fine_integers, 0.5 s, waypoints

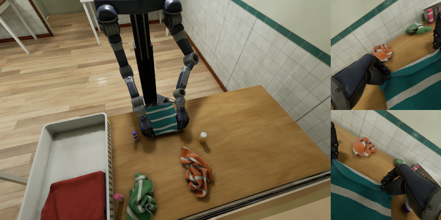R 674 -94 845, 37 18 -91, 93 0 37, 0, tips 16 39 125, 23 55 127, 5 53 125, -12 47 121, -28 49 110. L 674 93 846, 37 -17 -91, -93 0 -37, 0, tips 15 -40 125, 21 -53 126, 4 -51 125, -13 -47 122, -27 -49 110. Base. Camera 1139 -119 1733, -58 15 -80, 26 97 -1
67449,-9374,84503,20424,21146,5869,0,1648,3944,12500,2301,5466,12692,485,5320,12508,-1215,4660,12145,-2791,4927,10953,67436,9260,84562,-20427,21115,-5836,0,1535,-3970,12509,2133,-5345,12639,420,-5143,12546,-1258,-4720,12191,-2728,-4867,10965,0,0,0

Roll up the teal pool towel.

67324,-9384,84580,20410,21144,5875,0,1942,7254,10776,1904,3315,11713,495,4442,12067,-1214,4649,12140,-2769,4969,10951,67331,9281,84654,-20415,21107,-5839,0,1887,-7325,10854,1921,-3289,11695,479,-4227,12057,-1255,-4781,12182,-2715,-4910,10963,7908,-8,-18
